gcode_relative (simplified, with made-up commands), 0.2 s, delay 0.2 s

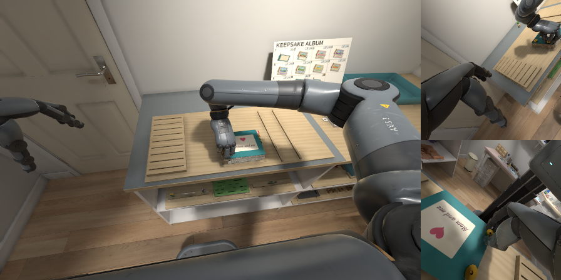R 453 -115 76, 0 1 -100, -100 -9 0, 14, tips 17 32 124, 25 62 124, 6 62 125, -13 42 57. L 373 295 307, 0 1 -100, -94 34 0, 96, tips 17 13 122, 29 -106 123, 6 -107 125, -18 -107 121. Base. Head -8 52. Camera 125 -10 573, 61 -9 -79, -14 -99 0

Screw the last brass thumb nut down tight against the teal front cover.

T1 G91 G1 X-0.4 Y0.9 Z-0.2 A-0.3 B0.3 C-22.7 S0.0
